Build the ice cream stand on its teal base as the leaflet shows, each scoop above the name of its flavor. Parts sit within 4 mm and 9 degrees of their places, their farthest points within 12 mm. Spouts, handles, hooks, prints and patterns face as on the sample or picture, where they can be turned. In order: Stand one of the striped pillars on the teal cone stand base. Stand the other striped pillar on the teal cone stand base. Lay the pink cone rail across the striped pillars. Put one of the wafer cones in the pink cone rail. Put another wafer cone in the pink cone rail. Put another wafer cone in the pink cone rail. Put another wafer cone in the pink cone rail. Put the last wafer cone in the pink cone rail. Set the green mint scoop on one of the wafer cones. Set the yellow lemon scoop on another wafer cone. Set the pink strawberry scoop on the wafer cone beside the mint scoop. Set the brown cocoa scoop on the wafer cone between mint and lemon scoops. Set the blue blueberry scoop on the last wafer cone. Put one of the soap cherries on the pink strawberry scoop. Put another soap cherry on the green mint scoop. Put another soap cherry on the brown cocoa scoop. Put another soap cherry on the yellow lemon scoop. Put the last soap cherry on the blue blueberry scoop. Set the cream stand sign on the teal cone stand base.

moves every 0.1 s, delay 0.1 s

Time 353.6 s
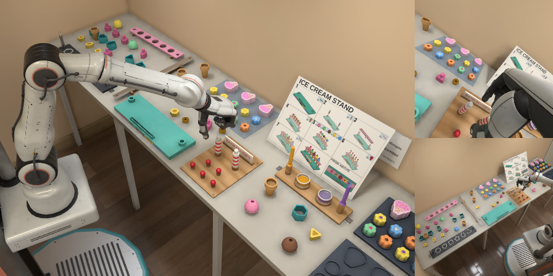C545 R505758522498600498576502565033t522528676i522602678m509562603r486557592l470556583e395651468

R504507510m500500502
R502502502i500502500
hold
hold
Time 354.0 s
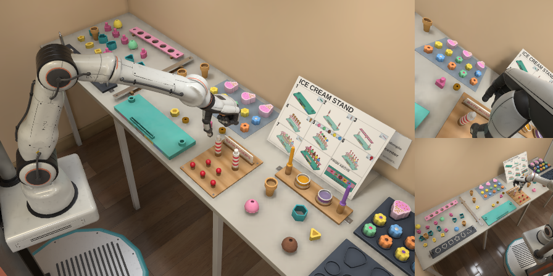C545 R507761527499600500575501566038t522525677i521608678m509562605r486557594l470556585e397652470

hold
hold
R499499499
R499498498
hold
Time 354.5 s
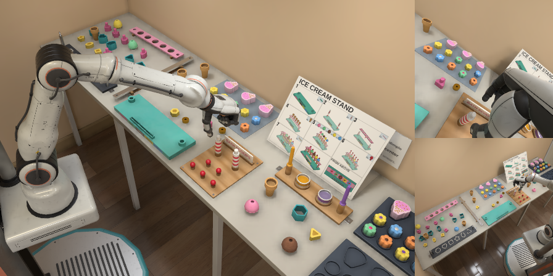C545 R507761527500600500575500566038t522525677i521608678m509562605r486557594l469556585e397652469

hold
hold
R499507499t500504500i500496500
R500516499t500506500i500494500
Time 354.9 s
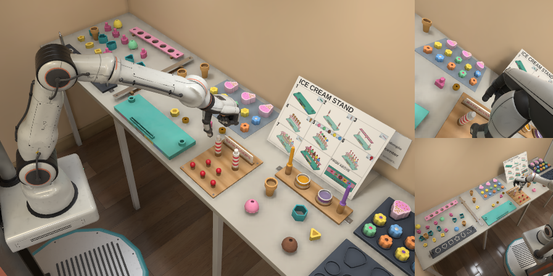C545 R507761526500600500575500566038t522525677i521608678m509562605r486557594l470556585e397652469

R501524499i500494500
R501528500t500505500i500494500
R500528499t500504500i500494500
R499524499t500504500i500494500
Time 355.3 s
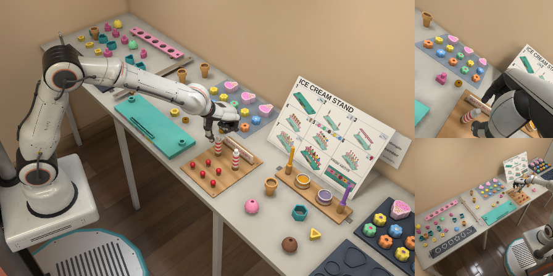C545 R507771526500600500575500566029t522531677i522601678m509562605r486557594l470556585e402654471

R499516499t500504500i500494500
R499511500t500504500i500494500
Rt500504500i500494500
R499501499t500504500i500494500
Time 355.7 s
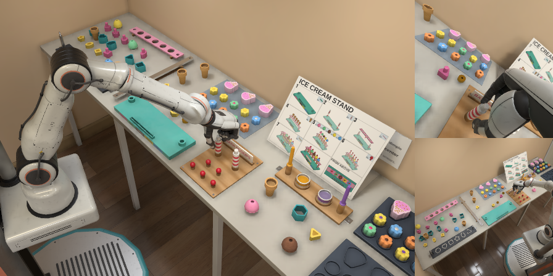C545 R507779526500600500575500566020t522536677i522594679m509562605r486557594l470556585e405657472

R499499499t500505500i500493500
Rt499505500i500493500
Rt499505500i500493500
Rt500505500i501493500
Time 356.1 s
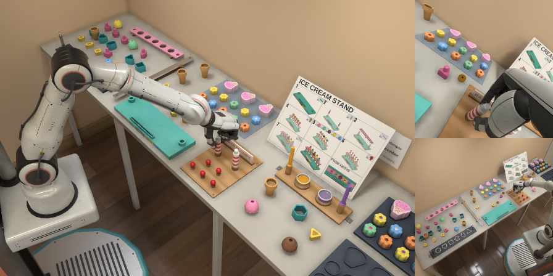C545 R507780526500600500575500566011t522542677i522586679m509562605r486557594l470556585e405657472

Rt501506499i501493498l501500499
Rt502518494i503481492m500500496r500501497l501500497
Rt503531489i505470487r500500496l501500496
Rt504536486i507466484m500500495r500500496
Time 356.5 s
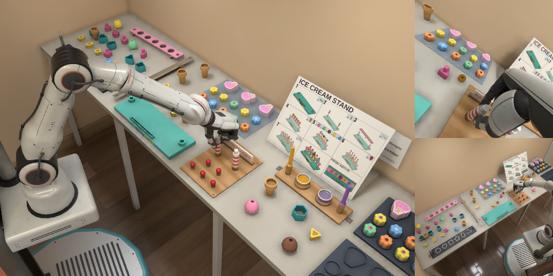C545 R507780526500600500575500566007t521544677i522582678m509562604r486557593l470556584e405657472

Rt504536486i507465484m500500495r500500496l501501496
Rt504537486i507464484r500500496
R499497499i507463483m500500496r500501496l501501497
R499490499t504538485i507462482m500500496r500501496l500501497
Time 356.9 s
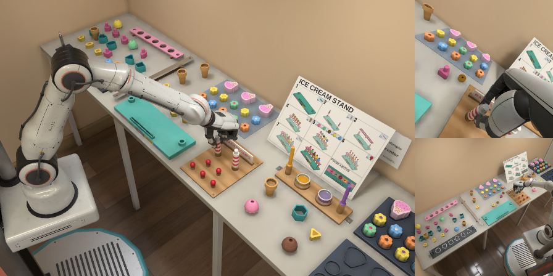C545 R507780526500600500575500566005t521545676i522582678m509562598r486557587l470557579e405657472

R499481500m500500496r500501496l500501497
R497471501m500500496r500501496l500501497
R494464504m500500496r499501497l500501497
R485461512
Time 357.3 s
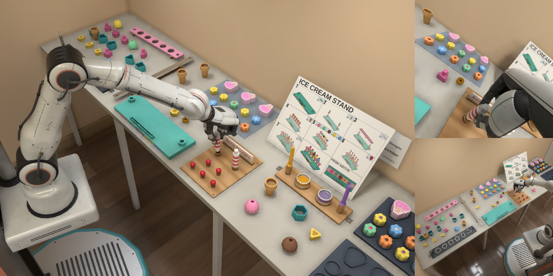C545 R507772527500600500575500566005t521545676i524582678m509562593r486558583l470558575e402655471

R475462522t505538485m500501497r499502498l500501498
R466472529499500501500
R460482533
R458491535
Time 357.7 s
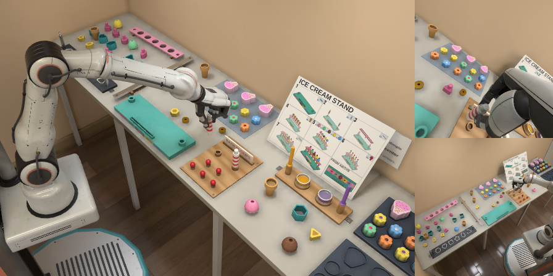C545 R497757535500600500576500566006t521545676i524582678m509563589r485560580l469560572e390650470

R458495536500499501500
R458498535501499502500
R457499536501500502500
R457499536
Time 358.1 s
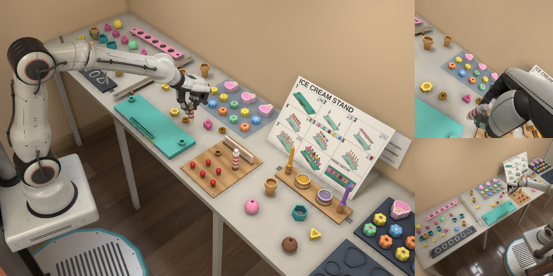C545 R479755551499600499575501566006t521545676i524582678m509564589r485560580l469560572e381647470

R457499535
R458499535500500502500
R458500535
R458499535
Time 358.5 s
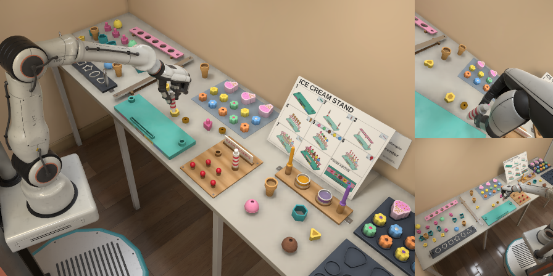C545 R458755568498600499575502566006t521545676i524582678m509564589r485560580l469560572e375647472

R457499535
R458499535501499502500t506538485r500501499
R458500535
R458500535
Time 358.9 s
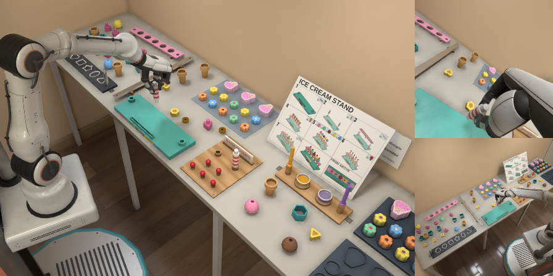C545 R441755582498600499575503566006t521545676i524582678m509564589r485560580l469560572e374647476

R457501535
R458504534501500502500
R460509532
R465518529
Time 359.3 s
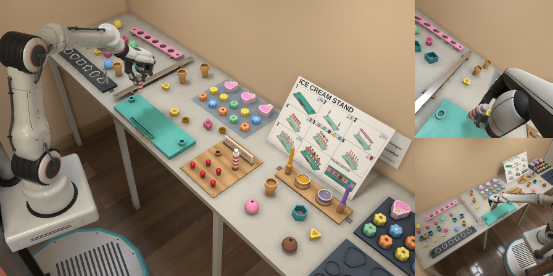C545 R422756598497600499575503566006t522545676i524582678m509564589r486561579l469560572e372649483

R470525525
R482526514
R493520505
R498510500501500501500
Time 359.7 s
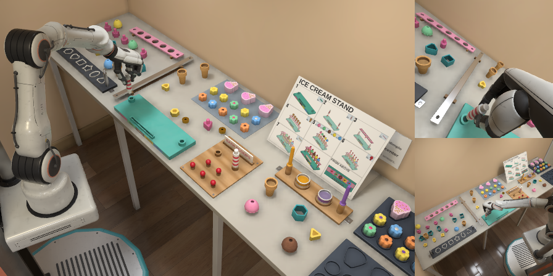C545 R410766609496600499575504566006t522545676i524582678m509564589r486561579l469560572e371653494

hold
hold
Rt506538485
hold
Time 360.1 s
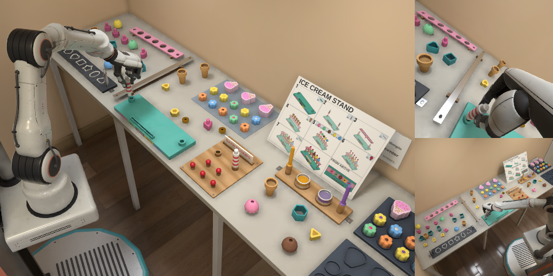C545 R409769609495600499575504566006t522545676i524582678m509564589r486561579l469560572e371653495

hold
R502504497501500498500
R503509496501500497500
R502510496500500498500
R500508498
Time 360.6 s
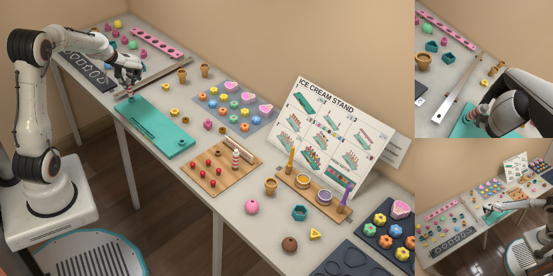C545 R410771608498600500575502566006t522545676i524582678m509564589r486561579l469560572e371654495

R500504499
R500501499t507538485
hold
hold
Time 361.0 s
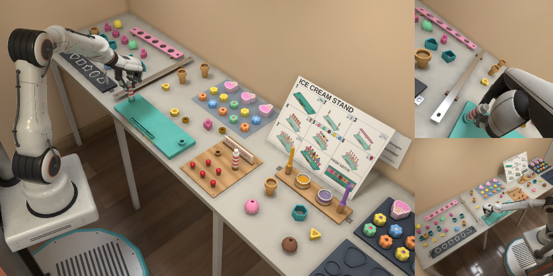C545 R410773608498600500575501566006t522545676i524582678m509564589r486561579l469560572e371654496

R500503498
R500507498
R500509498
R500510498
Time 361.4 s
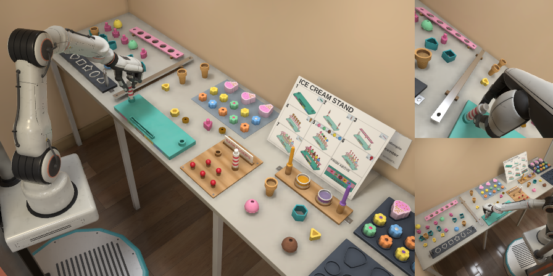C545 R410774608498600500575501566006t523545676i524582678m509564589r486561579l469560572e372654497

R500511497
R500510497
R500507498
R499507498500500500500
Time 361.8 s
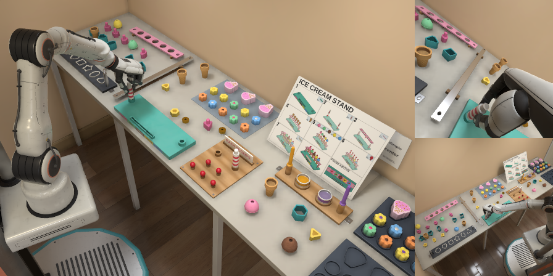C545 R410777608498600500575501566006t523546676i524582678m509564589r486561579l469560572e372655498

hold
hold
R500504498500500499500
R500500498
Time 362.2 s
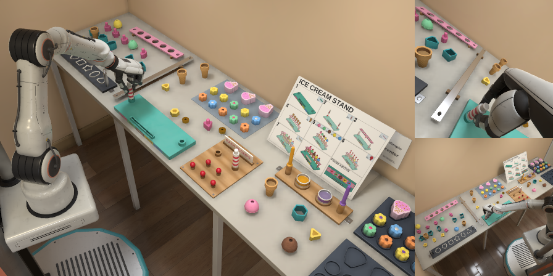C545 R410777608498600501575501566006t523546676i524582678m509564589r486561579l469560572e372655498

hold
hold
Rt504529490i504471488
R500500499t501510498i501490497
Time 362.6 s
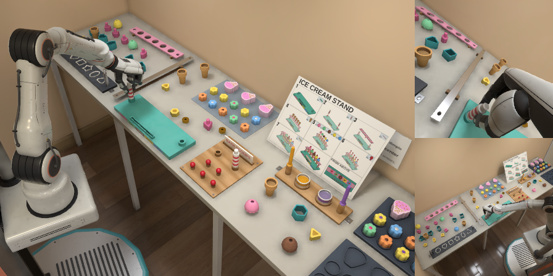C545 R410776608499600501575500566006t523546676i524582678m509564589r486561579l469560572e372655497

Rt500499500i501500500
Rt500499500i501501500
Rt500499500i500501500
Rt500498500i500502500
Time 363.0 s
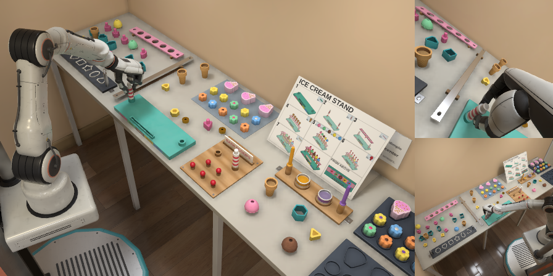C545 R410776608499600501575500566009t523543677i523584679m509563589r486561579l469560572e372655497

Rt500495499i499507499m500499503r500499502l500499502
Rt500489500i499514499r500496504
Rt499486500i498517499m500499510r500498509l501497507
Rt499485500i499517500m500499507r500499506l501498504
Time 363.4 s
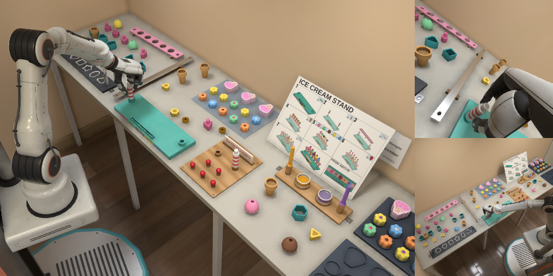C545 R410777608499600501575500566022t522535676i522595678m509562592r486558582l468558574e372655498

Rt499491500m499500509r500500504l501498507
Rt500497500m499500507r500500503l501499506
Ri500501500
Rm500500503r500500503
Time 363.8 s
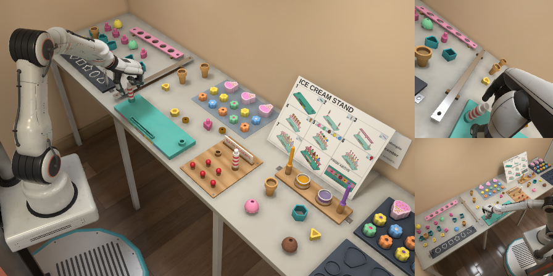C545 R410777608499600501575500566039t521524676i522608678m508562604r486557589l470555583e372655498

Rr500500503l500500501
R500498499r500500503
R500497499
R500490498
R500483498
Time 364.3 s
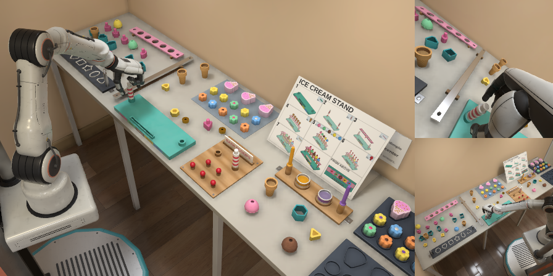C545 R410776608499600501575500566039t522525676i522608678m509562605r486557593l469555584e372655497

R500476499
R500473499
R505473494
R513475487
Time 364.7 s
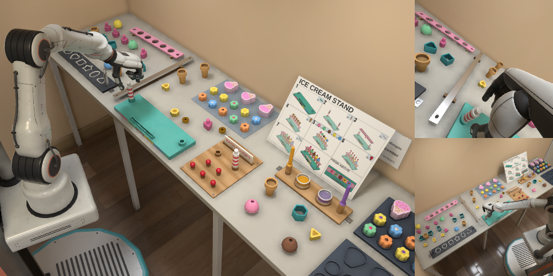C545 R410767608499600501575500566039t522525676i522608678m509562605r486557593l469555584e371652493

R525481476
R536487467
R540493464
R541496463
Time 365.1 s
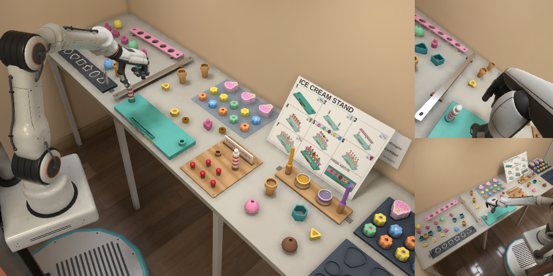C545 R420759599499600501575500566039t522525676i522608678m509562605r486557593l469555584e371649484

R541499463
R542500461500501499500
R540500462
R541499462
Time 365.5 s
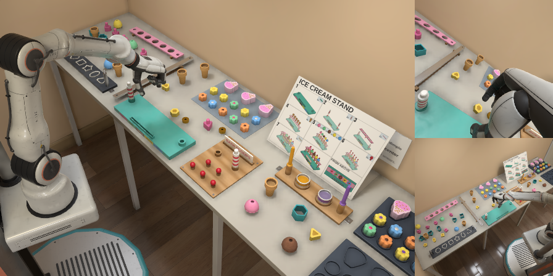C545 R439758583499600501575500566039t522525676i522608678m509562605r486557593l469555584e373647475

R541499463
R541499462
R540500462499500499500
R541500461
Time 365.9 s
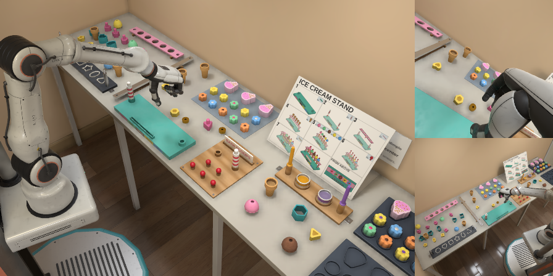C545 R457758567499600502575500566039t522525676i522608678m509562605r486557593l469555584e375647471

R541500462
R540499462
R540500462
R541500461
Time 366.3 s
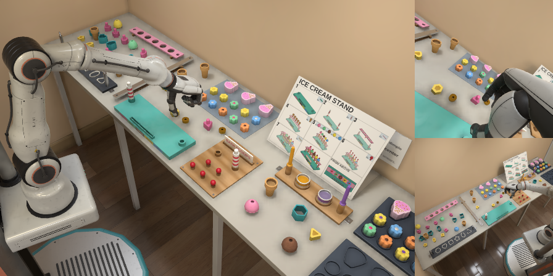C545 R475759551499600501575500566039t522525676i522608678m509562605r486557593l469555584e380647470

R541500462
R540499463
R540500462
R540500462
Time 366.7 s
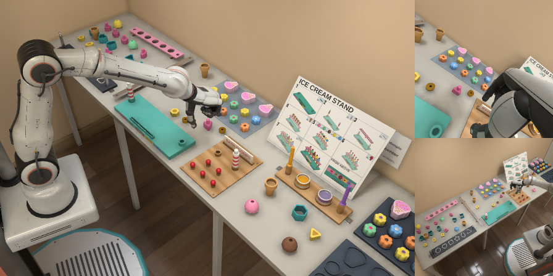C545 R493759535499600501575500566039t522525676i522608678m509562605r486557593l469555584e388649469

R540500463499501499500
R540501463
R538502463499500498500
R534503467
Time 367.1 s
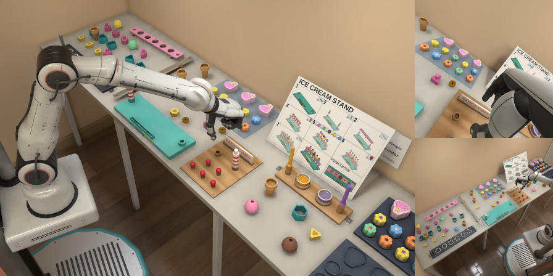C545 R512759518499600501575500566039t522525676i522608678m509562605r486557593l469555584e400653467

R526505475
R516507484
R507504493
hold
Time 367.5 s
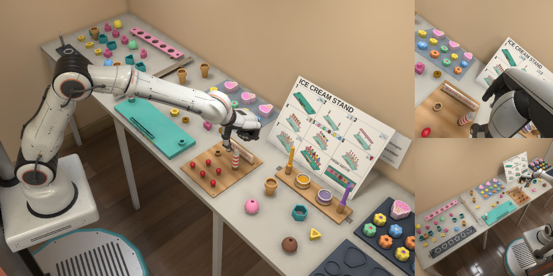C545 R524762507500600501575500566039t522525676i522608678m509562605r486557593l469555584e409658465

hold
hold
hold
hold
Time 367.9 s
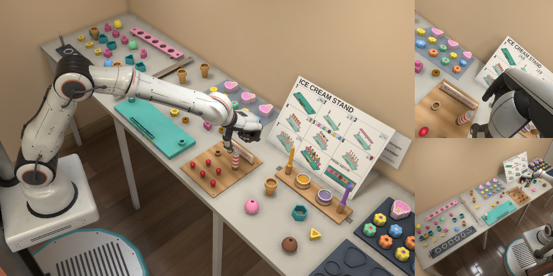C545 R525762507500600500575500566039t522525676i522608678m509562605r486557593l469555584e409658465

hold
hold
R499499500
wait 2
R498506500t500505500i500495500
R497514501
R497522502t500505500i500495500
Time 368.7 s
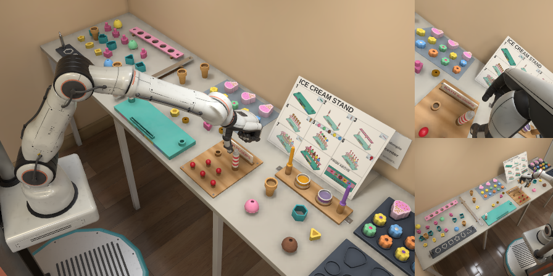C545 R524763507500600500575500566037t522526676i522607678m509562605r486557593l469555584e409658465

R497526501500500501500t500504500i500496500
R498526500t500504500i500496500
R498521500t500504500i500496500
R498516500t500503500i500496500
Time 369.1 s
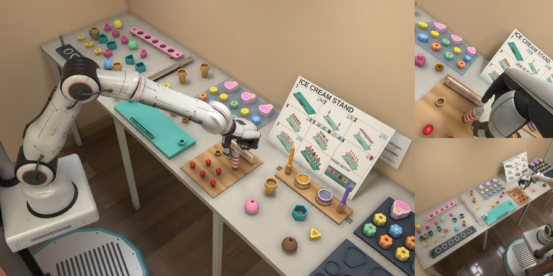C545 R524774508499600500575501566029t521532676i522602678m509562605r486557593l469555584e413660466

R499510499t500503500i499496500
R500505499t500503500i499495500
Rt500504500i500495500
Rt500504500i500495500
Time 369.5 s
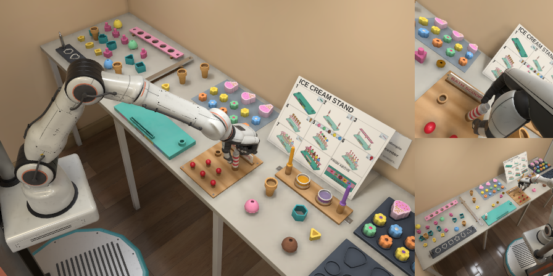C545 R523780508499600500575500566023t522535676i522597678m509562605r486557593l469555584e415662466

Rt500504500i500495500
Rt500504500i500495500
Rt500504500i500494500
Rt499504500i500494500
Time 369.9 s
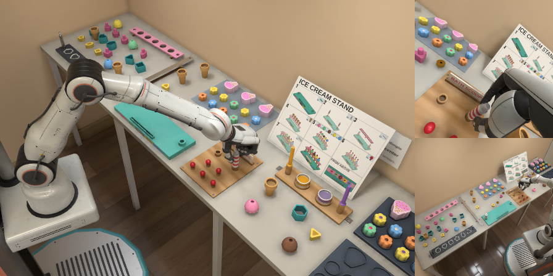C545 R524780508499600500575500566015t522540676i522591678m509562605r486557593l469555584e415662466

Rt499504500i500494500
Rt500504500i501494500
Rt501504499i501494498l501500500
Rt502517495i503482494m500500496r500500497l501500498
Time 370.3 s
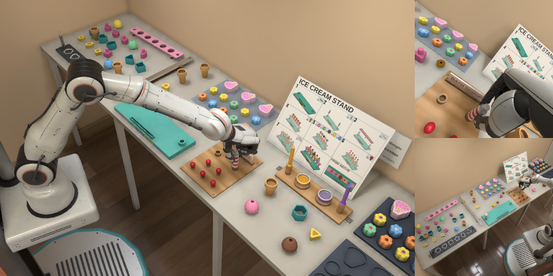C545 R524779508500600500575500566008t521544677i522586679m509562605r486557593l469555584e415662467

Rt503529490i505471488r500500496l501501496
Rt504535486i506467485m500500495r500500496
Rt504536486i506465484m500500495r500500496l501501496
R499497500t504536486i506464484r500500496l501501497
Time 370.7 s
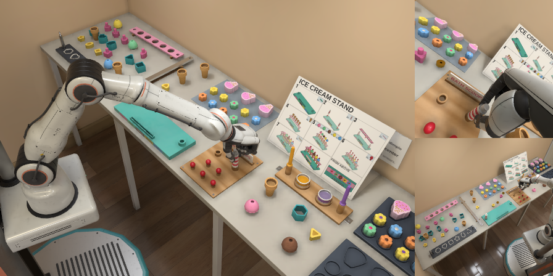C545 R524780508500600500575500566005t521546676i523583678m509562601r486557590l470556581e415662466

R499490499t504537486m500500496r500501496l501501497
R498482499t504537485i507463483m500500496r500501496l500501497
R497474500t504538485i506462482m500500496r500501496l500501497
R495468502m500500496r499501496l500501497
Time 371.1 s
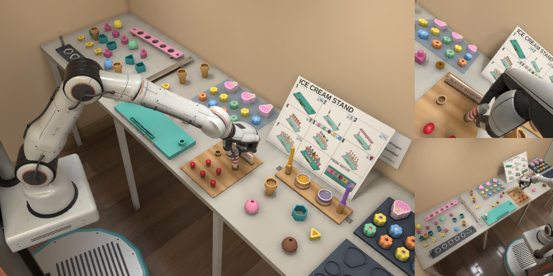C545 R523776508500600500575500566005t521546676i523583678m509562596r486558585l470558577e413661466

R486463508500499500500m500500496r499501497l500501497
R476463514500498500500
R466470520500497501500t505537485m500501497r500502498
R460480523500496501500
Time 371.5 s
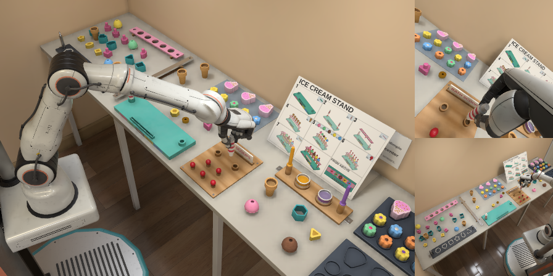C545 R518761511500600500574499567005t521546676i524583678m509562591r486559581l469559573e404655466

R457489525500495501500
R455494526500495502500
R454499527500495502500
R455502526500496501500
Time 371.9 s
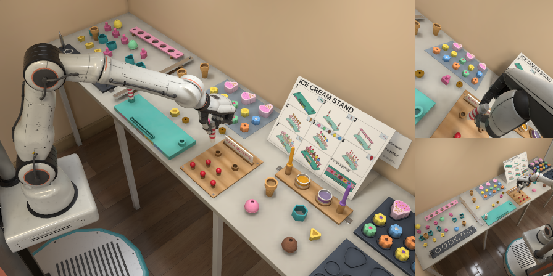C545 R499755522500600500570500571006t521547676i524583678m509563589r486560580l469559572e390649466

R455507526500496501500
R457511525500495502500
R463519521500496502500
R471525516501497501500
